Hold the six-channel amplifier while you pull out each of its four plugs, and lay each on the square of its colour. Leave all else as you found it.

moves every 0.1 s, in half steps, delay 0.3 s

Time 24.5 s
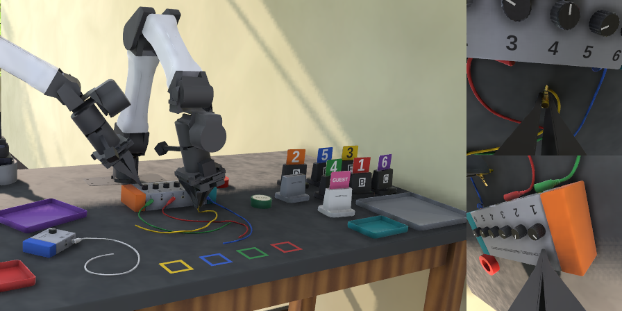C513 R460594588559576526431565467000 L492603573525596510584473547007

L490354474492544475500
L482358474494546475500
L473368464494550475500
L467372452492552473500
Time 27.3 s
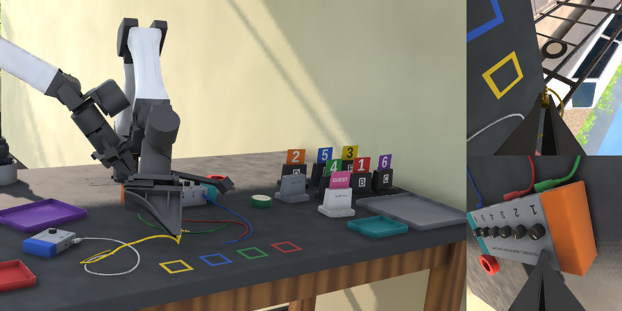C513 R460594588559576526431565467000 L486594499505561421504421439007

L499572502
L500566500
L502554501502498501500
L502542501
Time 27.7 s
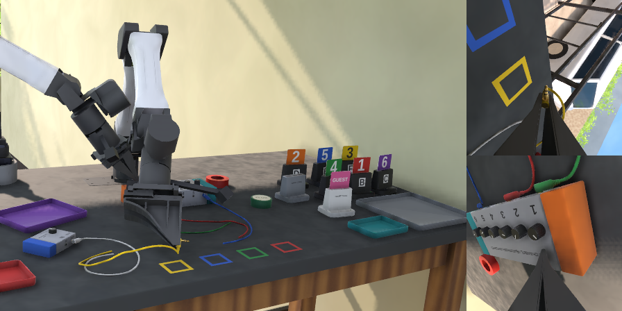C513 R460594588559576526431565467000 L485602499505562422504421438007

L499530504
hold
hold
hold
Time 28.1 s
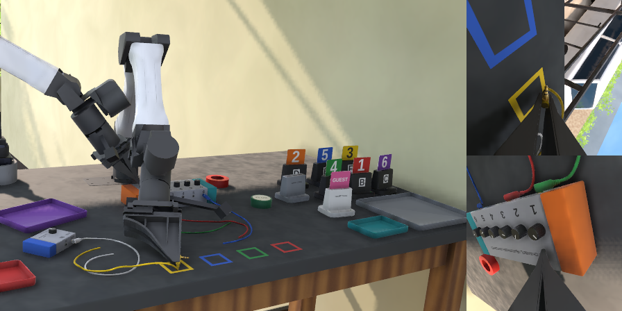C513 R460594588559576526431565467000 L486606497506560420503420440007

L498532513507500502515
hold
hold
hold
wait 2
